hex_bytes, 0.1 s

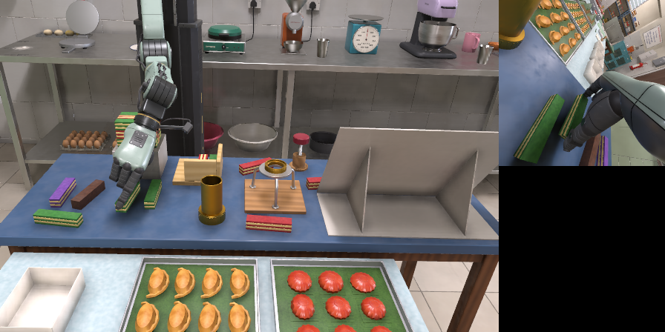R -289 551 878, -35 94 1, -7 -2 -100, 73, tips 20 -7 149, 19 118 151, 8 53 80, -13 49 72. Base. Camera 602, 2 47 88, 100 -3 0

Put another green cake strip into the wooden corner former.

8007D474076B81C8107EE800800800800800800800800800800800800800800800
